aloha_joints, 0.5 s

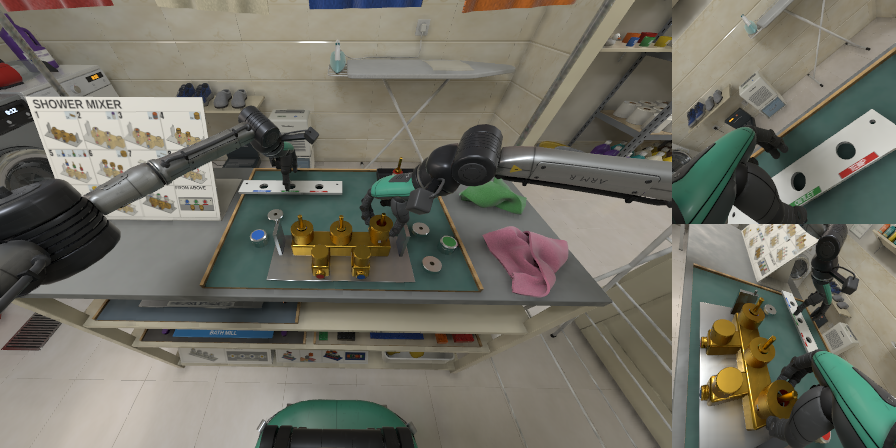R joints 105 57 -101 120 -100 48 -161, 473 -92 100, -1 0 -100, 67 74 -1, 40, tips 15 19 124, 24 75 125, 6 74 125, -10 43 56, -22 41 51. L joints 84 29 -77 68 51 -62 43, 700 143 57, 0 0 -100, -100 1 0, 72, tips 15 -3 125, 24 -90 125, 6 -90 126, -10 -40 66, -21 -39 60. Torso joints 221. Base. Head 1 39. Camera 152 1 450, 68 1 -74, 1 -100 0
[1.466, 0.498, -1.336, 1.180, 0.898, -1.082, 0.749, 0.75, 0.015, -0.003, 0.125, 0.024, -0.090, 0.125, 0.006, -0.090, 0.126, -0.010, -0.040, 0.066, -0.021, -0.039, 0.060, 1.839, 1.003, -1.762, 2.088, -1.752, 0.845, -2.813, 0.42, 0.015, 0.019, 0.124, 0.024, 0.075, 0.125, 0.006, 0.074, 0.125, -0.010, 0.043, 0.056, -0.022, 0.041, 0.051, 0.221, 0.000, 0.000, 0.000, 0.010, 0.674]

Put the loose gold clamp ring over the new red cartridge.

[1.465, 0.496, -1.337, 1.174, 0.899, -1.079, 0.746, 0.75, 0.015, -0.004, 0.125, 0.024, -0.090, 0.125, 0.006, -0.090, 0.126, -0.010, -0.040, 0.066, -0.021, -0.039, 0.059, 1.783, 0.941, -1.739, 2.184, -2.156, 1.089, -2.089, 0.27, 0.018, 0.052, 0.114, 0.022, 0.056, 0.121, 0.006, 0.057, 0.119, -0.010, 0.043, 0.056, -0.021, 0.041, 0.051, 0.222, 0.000, 0.000, 0.000, 0.011, 0.674]
